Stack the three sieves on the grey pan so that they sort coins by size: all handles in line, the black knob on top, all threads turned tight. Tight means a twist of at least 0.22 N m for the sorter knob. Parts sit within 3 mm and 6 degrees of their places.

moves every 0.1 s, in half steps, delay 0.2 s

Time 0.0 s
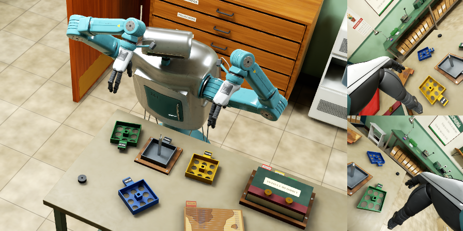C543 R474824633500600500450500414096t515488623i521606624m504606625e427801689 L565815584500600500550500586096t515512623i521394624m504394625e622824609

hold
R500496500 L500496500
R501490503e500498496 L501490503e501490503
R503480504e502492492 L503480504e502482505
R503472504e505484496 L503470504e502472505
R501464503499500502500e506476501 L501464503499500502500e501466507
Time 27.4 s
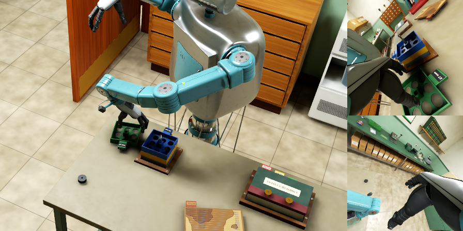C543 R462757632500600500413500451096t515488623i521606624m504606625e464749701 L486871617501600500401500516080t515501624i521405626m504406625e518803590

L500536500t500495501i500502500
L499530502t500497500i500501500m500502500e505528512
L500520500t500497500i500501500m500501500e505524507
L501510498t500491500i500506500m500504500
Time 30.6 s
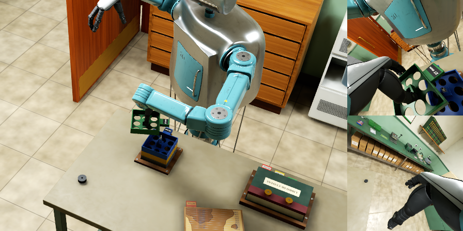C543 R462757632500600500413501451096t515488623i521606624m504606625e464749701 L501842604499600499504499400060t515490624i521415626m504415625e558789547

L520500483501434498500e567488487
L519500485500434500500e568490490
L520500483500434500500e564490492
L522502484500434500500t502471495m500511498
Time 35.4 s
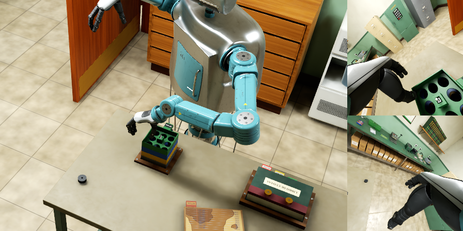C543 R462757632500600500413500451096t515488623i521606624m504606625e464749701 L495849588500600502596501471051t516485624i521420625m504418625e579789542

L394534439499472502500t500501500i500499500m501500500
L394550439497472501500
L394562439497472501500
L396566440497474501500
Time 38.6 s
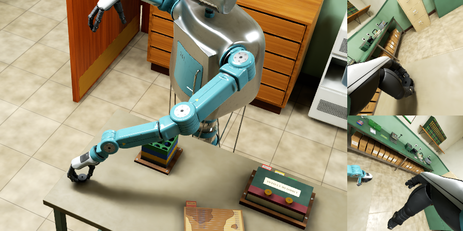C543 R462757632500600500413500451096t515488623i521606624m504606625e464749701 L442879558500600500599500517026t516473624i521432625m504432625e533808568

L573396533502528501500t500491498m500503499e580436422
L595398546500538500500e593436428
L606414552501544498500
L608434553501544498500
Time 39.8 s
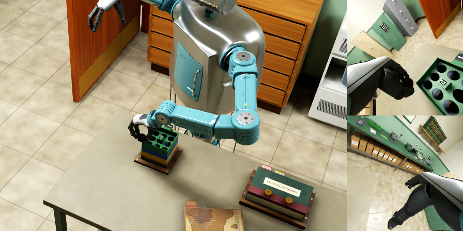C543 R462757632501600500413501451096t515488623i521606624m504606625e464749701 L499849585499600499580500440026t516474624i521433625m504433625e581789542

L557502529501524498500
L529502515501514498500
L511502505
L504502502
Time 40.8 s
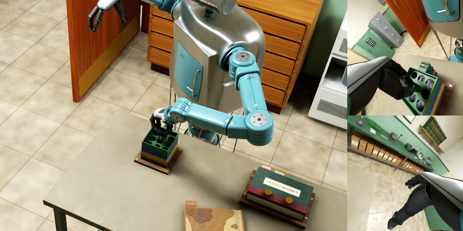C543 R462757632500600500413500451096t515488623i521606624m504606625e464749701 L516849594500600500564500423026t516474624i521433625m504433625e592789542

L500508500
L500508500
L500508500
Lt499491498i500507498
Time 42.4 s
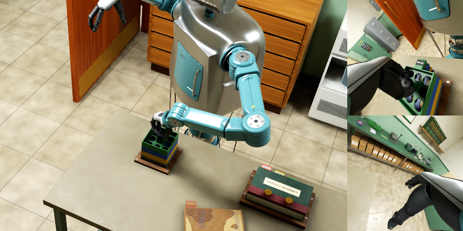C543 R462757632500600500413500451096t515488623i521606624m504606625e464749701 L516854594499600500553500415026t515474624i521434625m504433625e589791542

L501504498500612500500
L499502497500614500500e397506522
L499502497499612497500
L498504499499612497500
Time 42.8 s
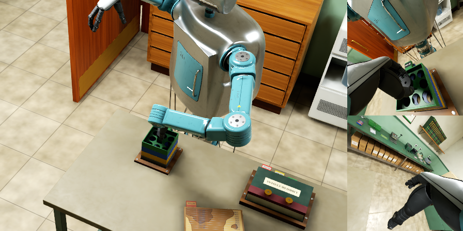C543 R462757632500600500413500451096t515488623i521606624m504606625e464749701 L516854593499600500482500402025t516474624i521434625m504433625e572793543

L498502499500612500500t499491499e414498537
L498502499500612500500
L497502501498612499500e430468536
L496504503498612499500e434446538
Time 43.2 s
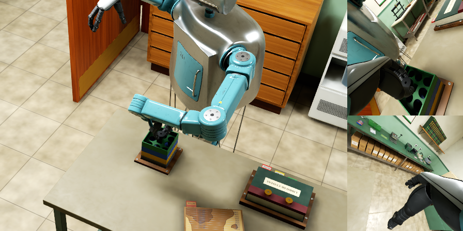C543 R462757632500600500413500451096t515488623i521606624m504606625e464749701 L515854593500600500415500447025t517474624i521434625m504433625e553793550

L497504501500612500500e442436538
L499502502500612500500e455446535
L498504504500608500500e467450530
L499504502499584497500t498492498
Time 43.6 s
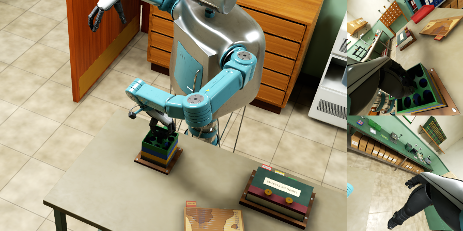C543 R462757632500600500413500451096t515488623i521606624m504606625e464749701 L515854593499600500403499525025t516473624i521433625m504433625e540784557

L499502502499556497500t498494499i500505499
L501504503500532500500t499498500i500502500m500501500
Lt500501500i500499500m500499500
L502500501500490500500t500501500i500499500
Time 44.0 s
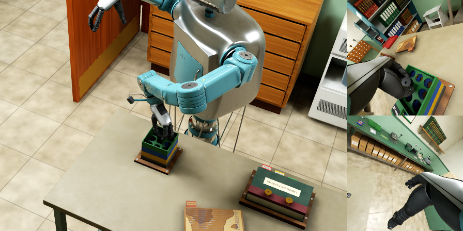C543 R462757632500600500413500451096t515488623i521606624m504606625e464749701 L515854593500600500436500576025t516473624i521433625m504433625e535777562

L502498501501466498500t500502500i500498500m500498500e500500500
L500498500500432500500t500502500i500498500m500497500
L501500498500404500500t500506500i500494500m500494500
L503500499500392500500i500493500e525518477
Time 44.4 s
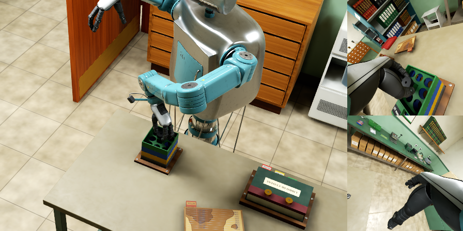C543 R462757632500600500413500451096t515488623i521606624m504606625e464749701 L515854593500600500431500573029t516476625i521431625m504431625e535777562

L503500499500390500500t499505500i500495500m500496500
L503500499500390500500e547510465
L503500499500390500500m501499500
L502500501500390500500e565504461
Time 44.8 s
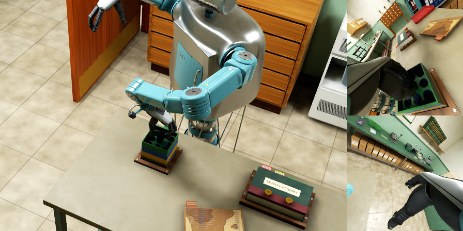C543 R462757632500600500413500451096t515488623i521606624m504606625e464749701 L515854593500600500401500515040t516480625i521425625m503426625e540780557

L502500501500390500500
L502500501500390500500e584502462
L502500501499390502500
L504500502499390502500e598496471
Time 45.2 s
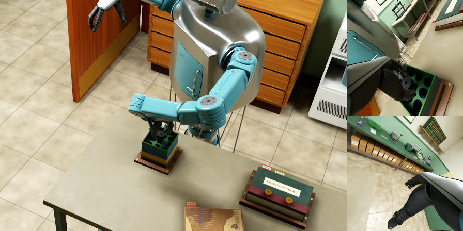C543 R462757632500600500413500451096t515488623i521606624m504606625e464749701 L515854593500600500429500430043t515482625i521424625m504425625e554782549

L502500501502390501500
L500500500502392501500
L501500503500398500500t500497500i500502500m500502500e580490493
L500498504502420501500t500491500i500508500m500507500
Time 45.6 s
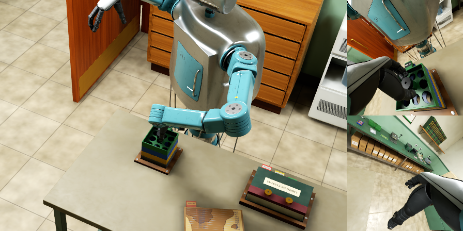C543 R462757632500600500413501451096t515488623i521606624m504606625e464749701 L516854593500600499503499400043t515482625i521424625m504425625e574781543

L498498504502444501500t500487500i500512500m500511500
L499500502502470501500t500488500i500512500m500511500e522508500
Lt500499500i500501500m500499500
Lt500496498i499500499m500499499
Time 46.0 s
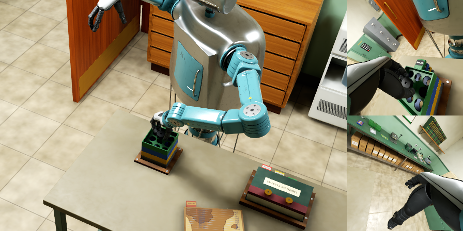C543 R462757632500600500413500451096t515488623i521606624m504606625e464749701 L516854594500600500559500420029t515475625i521431626m504431625e587780542

Lt501491497i499502498m500500498
Lt501490497i499505498m500502499
L498500499500516500500t501493498i500504499
L499500497498536499500m500503500
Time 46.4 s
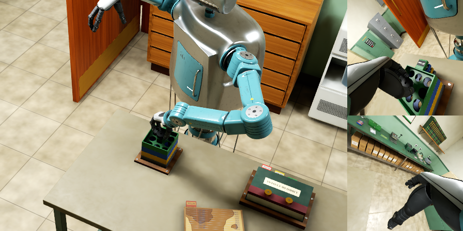C543 R462757632500600500413501451096t515488623i521606624m504606625e464749701 L516854594500600500563500422027t515474624i521433625m504431625e588781542

L499500497498564499500t500493499
L499500497499592497500t499494499
L499500497501606498500t499493498i500505499
L498500499502610501500t499492498i500506499e404504516
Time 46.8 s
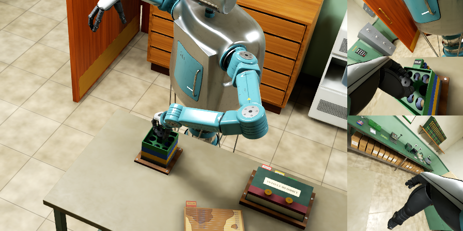C543 R462757632500600500413500451096t515488623i521606624m504606625e464749701 L516854593500600499541499409026t516473624i521433625m504432625e583782542

L498500499500612500500t499490498m500503499
L498500499500612500500e401496531
L498500499500610500500
L498500499497610501500e417494539
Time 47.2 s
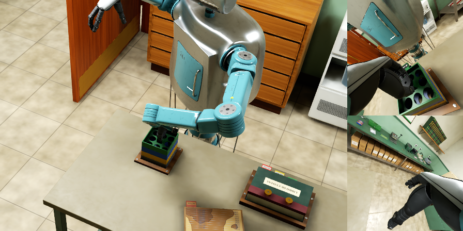C543 R462757632500600500413500451096t515488623i521606624m504606625e464749701 L516854593500600500462500407025t516473624i521434625m504432625e564783545

L497500501497610501500
L497500501498610499500e434490541
L497502501500612500500
L499500502499612502500e456484534
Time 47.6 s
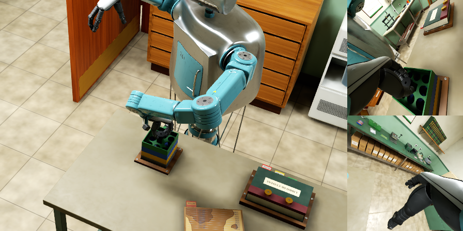C543 R462757632500600500413500451096t515488623i521606624m504606625e464749701 L515854592500600500407500464025t516473624i521434625m504433625e546783553

L499500502499610502500
L499502502499606502500t497490497
L499500502500586500500e486484513
L501500503500558500500t498492498i500505499e489474512
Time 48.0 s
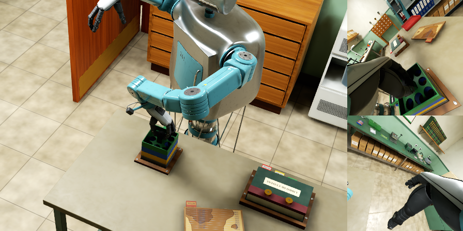C543 R462757632500600500413501451096t515488623i521606624m504606625e464749701 L515854593501600500410500543025t517473625i521434625m504432625e537780559

L502500501499534502500t499497500i500502500m500501500
L502500501499516502500t500501500i500499500m500499500
L502500501499492502500t500501500
L501500498499468502500t500502500i500498500m500498500
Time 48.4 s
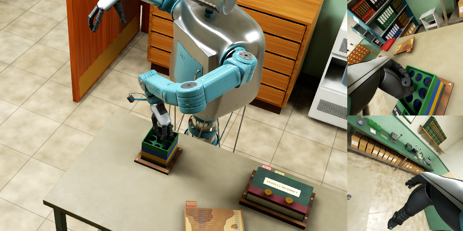C543 R462757632500600500413501451096t515488623i521606624m504606625e464749701 L514854593501600500439501579026t517473624i522433626m504432625e535776562

L501500498502434501500t500502500i500498500m500497500e509506491
L501500498502406501500t500506500i500495500m500495500
L503502499499392502500t499507500i499492500m500494500
L503502499497390501500i499494500m500496500e535514471
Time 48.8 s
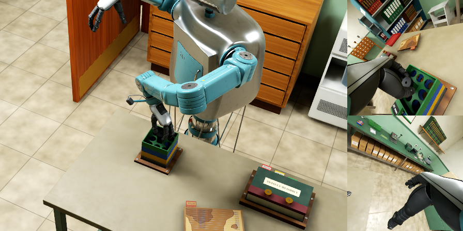C543 R462757632500600500413500451096t515488623i521606624m504606625e464749701 L515854593500600500422500563030t517476625i522431626m504430625e535777561

L503500499500390500500i500497500
L503500499500390500500t499501500e555508463
L503500499500390500500t499500500
L503500499500390500500e575502459
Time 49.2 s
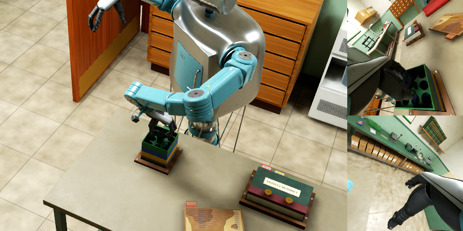C543 R462757632500600500413500451096t515488623i521606624m504606625e464749701 L515854593500600500401500486043t516482625i521424626m504425625e542781555

L502500501500390500500
L502500501500390500500e591500466
L502500501499390502500
L502500501499390502500e599496477
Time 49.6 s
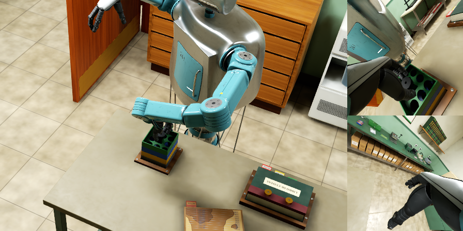C543 R462757632500600500413501451096t515488623i521606624m504606625e464750701 L516854593501600499443500418043t515482625i522424626m504424625e558782547

L502500501500392500500
L499500502500396500500t500498500i500503500m500502500e582490493
L500498504501416503500t500492500i500508500m500507500
L502498505503442504500t500487500i500513500m500512500
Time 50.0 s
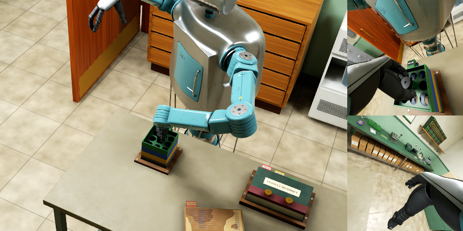C543 R462757632500600500413501451096t515488623i521606624m504606625e464750701 L516854593501600499521499402043t515482625i522424626m504424625e578781542

L499500502502468501500t500488500i500513500m500512500e522510500
Lt500498499i499503499m500501499
Lt500495498i499502499m500500499
Lt501490497i499503498m500501498
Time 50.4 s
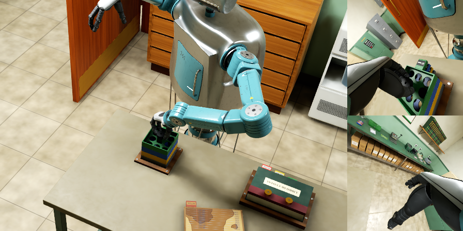C543 R462757632500600500413500451096t515488623i521606624m504606625e464749701 L516853594500600500563500422026t515474625i522434626m504433626e588780542

Lt500489497i500505498m500503499
L499500497500514500500i500507498m500504499
L499500497501532498500
L500500496499562497500
